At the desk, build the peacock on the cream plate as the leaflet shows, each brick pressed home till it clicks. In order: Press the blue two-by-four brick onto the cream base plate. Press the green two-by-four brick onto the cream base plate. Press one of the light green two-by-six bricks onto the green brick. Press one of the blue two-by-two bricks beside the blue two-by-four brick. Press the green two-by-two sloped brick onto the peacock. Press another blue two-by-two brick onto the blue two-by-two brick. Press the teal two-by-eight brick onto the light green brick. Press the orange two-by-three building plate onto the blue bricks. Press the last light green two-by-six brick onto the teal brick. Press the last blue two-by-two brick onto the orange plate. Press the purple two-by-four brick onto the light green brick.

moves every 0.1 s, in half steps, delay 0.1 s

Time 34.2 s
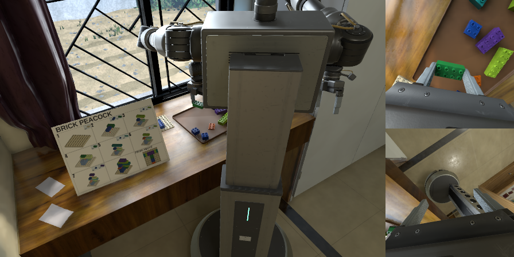C538 R633679497494594465524468408110e599573548 L495713568500600500585500447062e444614557

L432498487500462500500
L431500486498460499500e440486465
L434500486500460500500
L432500487500462500500
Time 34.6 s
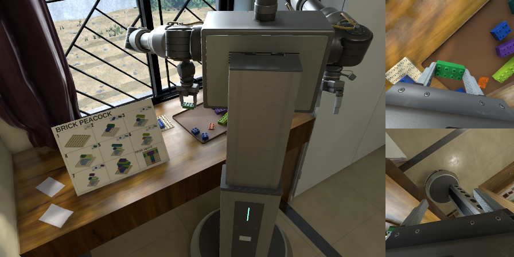C538 R633679497494594465524468408110e599573548 L480713565500600500596500473062e432613550

L432500487500462500500
L432500487500462500500
L434500486500462500500
L432500484500460500500
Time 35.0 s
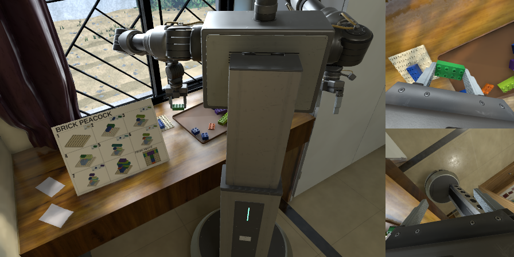C538 R633679497494594465524468408110e599573548 L467713562500600500600500500062e421611542

L432500487500460500500
L432500487500462500500
L432502487500462500500
L432504487500462500500
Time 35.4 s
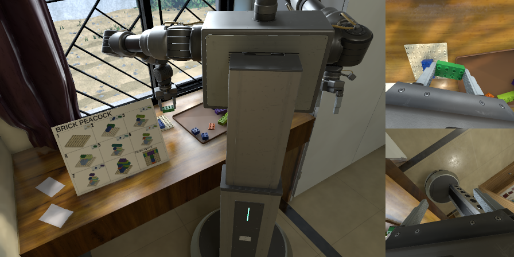C538 R633679497494594465524468408110e599573548 L453713559500600500596500528062e412609533

L437508488500466500500
L442512488500472500500
L455516491500484500500
L468520494
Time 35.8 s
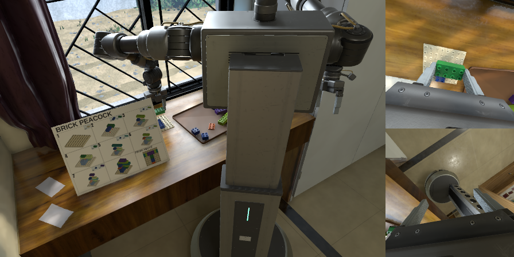C538 R633679497494594465524468408110e599573548 L440715557500600500587500549062e406607524

L480520496
L491516498
L498512499
L500510500
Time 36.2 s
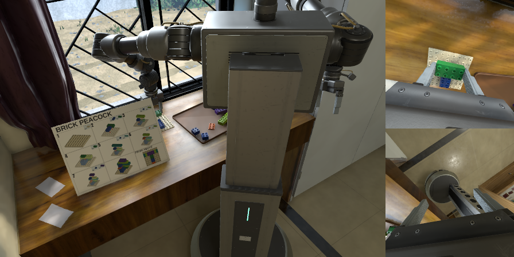C538 R633679497494594465524468408110e599573548 L437719556500600500587500549062e405608522

L500506500
L500504500
hold
hold
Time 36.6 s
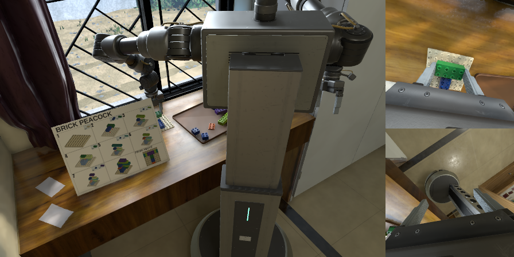C538 R633679497494594465524468408110e599573548 L437720556500600500587500549062e405609523

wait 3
L498508499
L498514499
L501516498
L501514498
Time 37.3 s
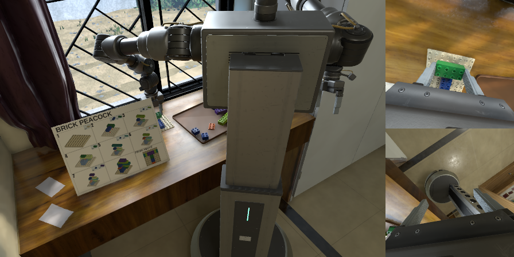C538 R633679497494594465524468408110e599573548 L436722556500600500587500549062e405610523

L501514498
L501514498
L501512498
L500510500
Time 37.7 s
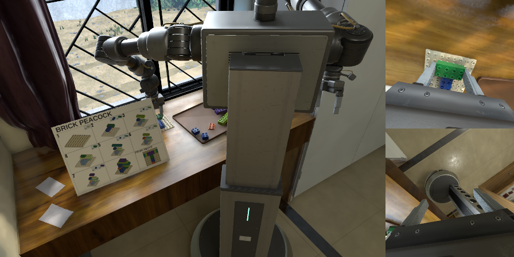C538 R633679497494594465524468408110e599573548 L437725556500600500587500549062e406612524

L500508500e507500511
L501508498e507500511
L500508500e505502507
L500514500e504512501
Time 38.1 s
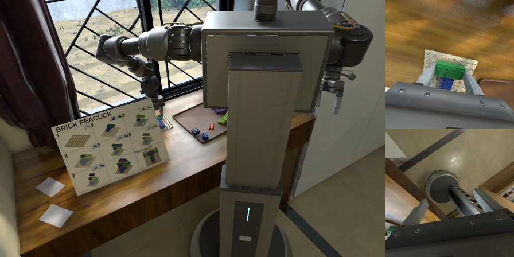C538 R633679497494594465524468408110e599573548 L436726556500600500587500549062e407612525

L500520500e506514502
L500524500
L500526500
hold
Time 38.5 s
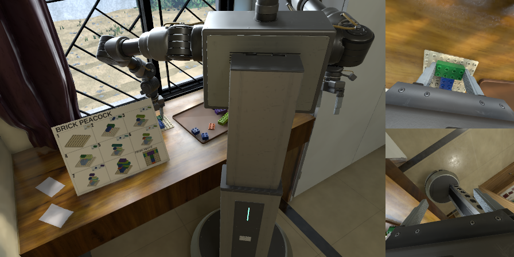C538 R634679497494594465524468408110e599573548 L436727556500600500587500549062e408613525

hold
L500510500
L500502500
L500500500
L500498500498500499517
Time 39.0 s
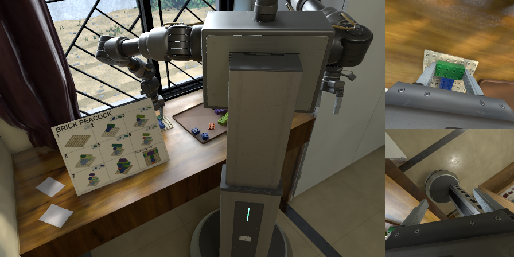C538 R633679497494594465524467408110e599574548 L436727556500600500587500549062e407613525

hold
hold
hold
hold
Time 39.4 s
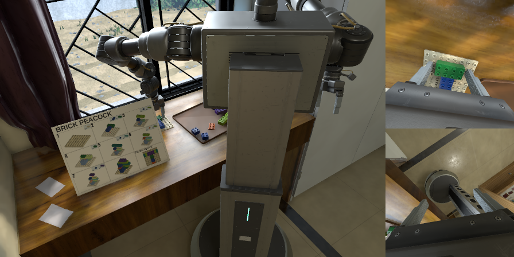C538 R633679497494594465524468408110e599573548 L436727556500600500587500549079e407612525

hold
hold
hold
L503482500500500500468
L508462499
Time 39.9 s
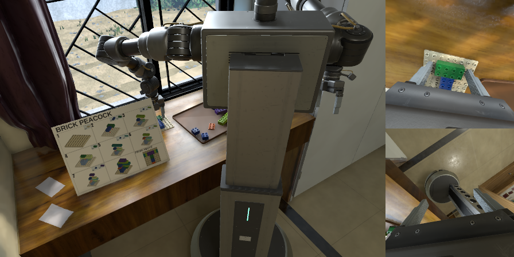C538 R633679497494594465524468408110e599573548 L436727556501600500587500549079e407612525

L527442499500510500500
L548438496499522502500
L578448498500532500500
L602466497500536500500
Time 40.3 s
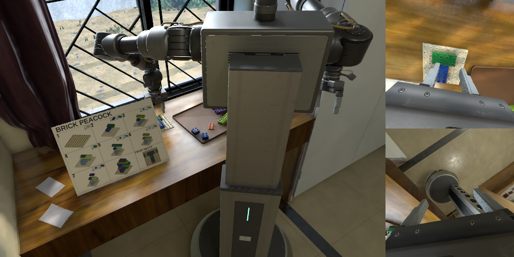C538 R633679497494594465524468408110e599573548 L443715555500600500592500540047e406608524

L612486495500538500500
L615496495499538502500e564520573
L615500495499538502500e574520576
L616500496500538500500e583524573
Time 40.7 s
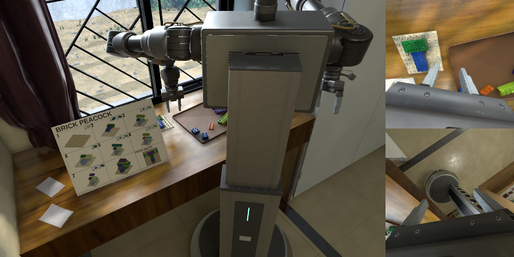C538 R633679497494594465524467408110e599573548 L466712555500600500599500514047e415611536

L616500493500540500500e591526569
L615500495500538500500e596522566
L615500495500538500500
L615500495500538500500
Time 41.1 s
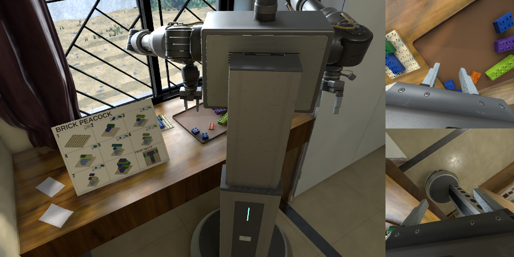C538 R633679497494594465524468408110e599573548 L490713554500600500599500486047e433615550

L615500495500538500500
L613500496500538500500
L608502497500538500500
L600506496500538500500
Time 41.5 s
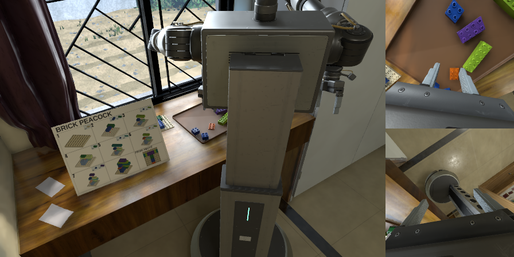C538 R633679497494594465524468408110e599573548 L513713553500600500592500460047e456619560

L582514496501534498500
L562522495501528498500
L539526497500516500500
L518524500500506500500
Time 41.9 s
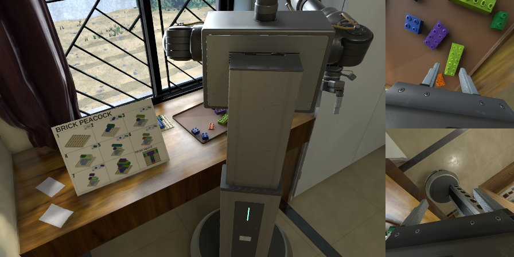C538 R633679497494594465524468408110e599573548 L529716552500600500580500440047e473623563

L506514500
L500506500
hold
hold
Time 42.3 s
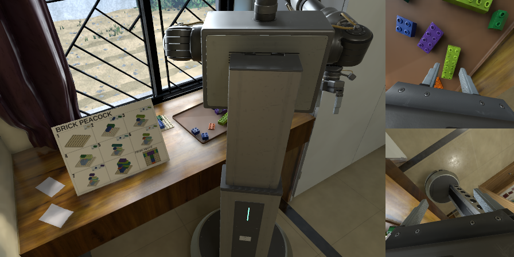C538 R633679497494594465524468408110e599573548 L531719552500600500580501440047e477625563

hold
L501516498
L503534500498500499500e505516494
L501540498
L500534500
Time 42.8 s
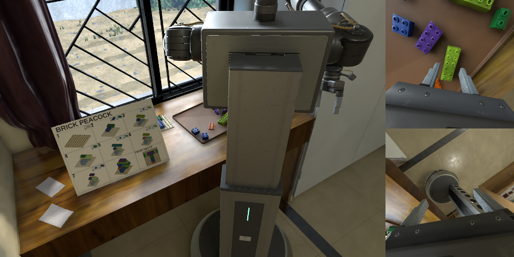C538 R633679497494594465524468408110e599573548 L531722552500600500580500440047e477627562

L500524500
L500514500
L500506500
hold
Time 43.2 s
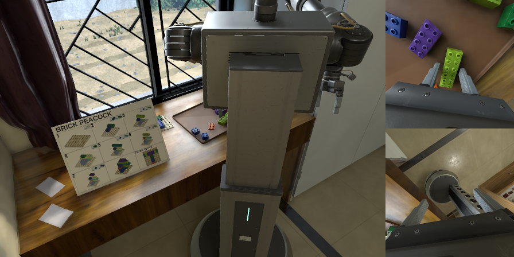C538 R633679497494594465524468408110e599573548 L531727552500600500580500440047e477629561

hold
L500500500500500500460
L500500500500500500460
L500500500500500500460
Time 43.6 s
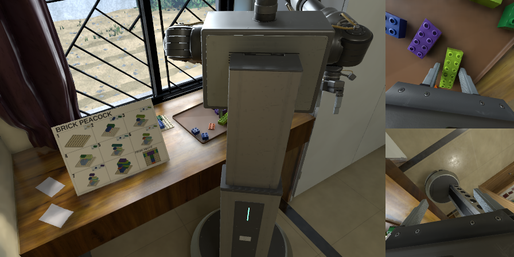C538 R633679497494594465524468408110e599573548 L531728552500600500580500440039e477630561

L500500500500500500468
hold
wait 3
L498482499
L493460499
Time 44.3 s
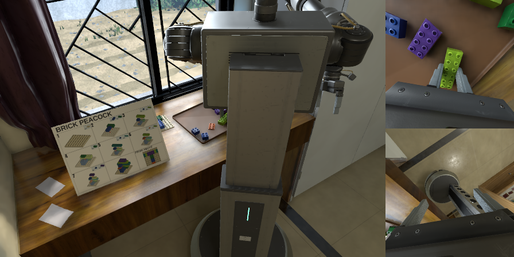C538 R633679497494594465524468408110e599573548 L531728552500600500580500440030e477630561

L473440501500504500500
L452436501500508500500
L424446504500512500500
L401464503500512500500
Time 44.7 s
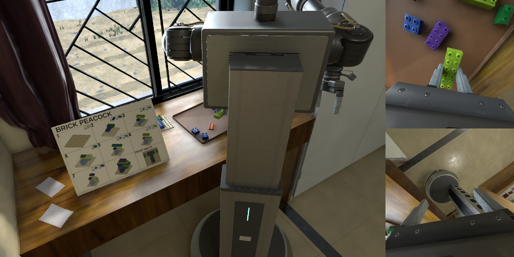C538 R633679497494594465524468408110e599573548 L524716552501600500577500437030e471623563

L387482504500514500500
L384494504499514502500
L384498504499514502500e392476461
L387500504500512500500e394472455
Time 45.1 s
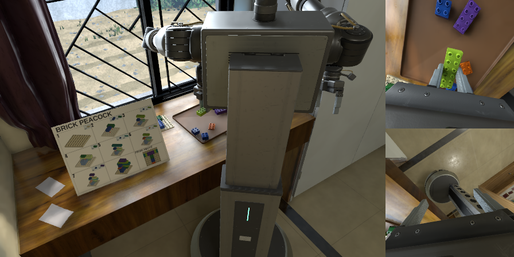C538 R633679497494594465524467408110e599573548 L501712553500600500571500429030e449617559

L387500504500512500500
L384500504500514500500
L383498506500514500500
L382498503500514500500
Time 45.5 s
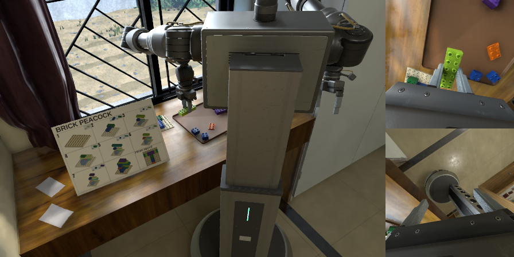C538 R633679497494594465524468408110e599573548 L478712554500600500564500423030e428611548

L385498503500512500500
L387500504502512501500
L391502505502514501500e447476439
L400506504500514500500e459478450
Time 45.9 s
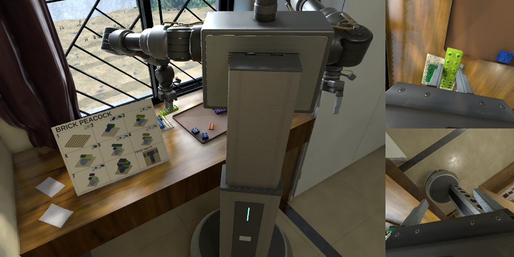C538 R633679497494594465524468408110e599573548 L454712555500600500556500417030e412606533

L418514504500512500500
L438520502500510500500
L462524502
L479524500
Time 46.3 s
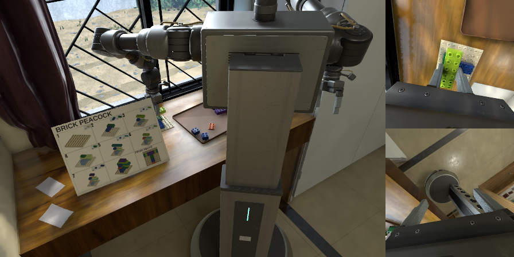C538 R633679497494594465524468408110e599573548 L438715556500600500549500413030e405604525

L493518499
L500512500
hold
L500504500
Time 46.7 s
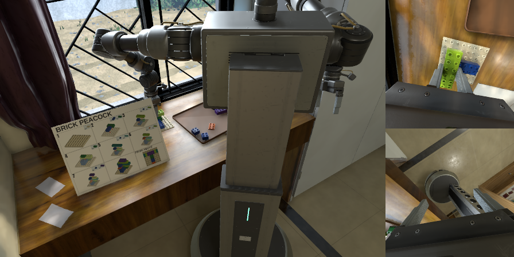C538 R633679497494594465524468408110e599573548 L437719556500600500549500413030e405605525

hold
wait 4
L503502500
L503504500
L503506500
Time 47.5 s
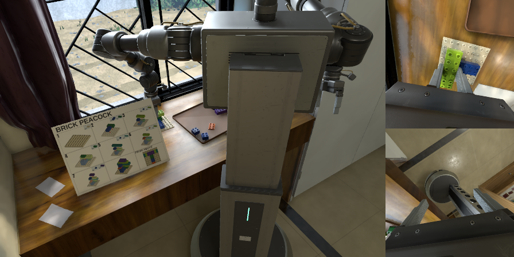C538 R633679497494594465524468408110e599573548 L437720556500600500549500413030e406606525

L500508500
L500508500
L500508500
L500510500
